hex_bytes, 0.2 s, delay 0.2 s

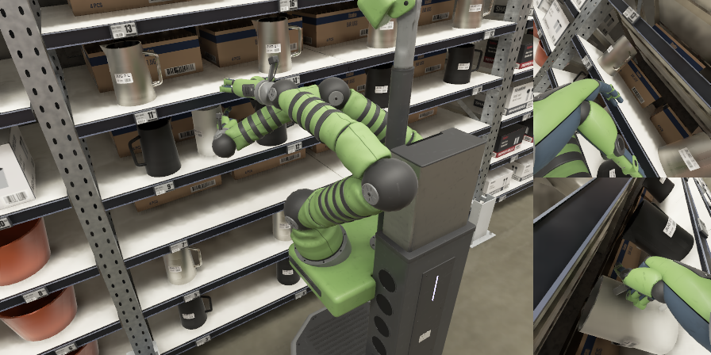R -245 545 1339, -66 5 75, 74 13 65, 0, tips 55 104 110, 22 40 62, 5 39 63. L -78 354 1165, 4 18 98, 100 -3 -4, 118, tips 15 27 141, 23 -110 144, 6 -110 144. Camera 1732, -4 52 85, 100 8 0

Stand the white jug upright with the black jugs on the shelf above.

7EA8037FB800800800FFF8008008008008008008008008008018067FA800800800000800800800800800800800800800
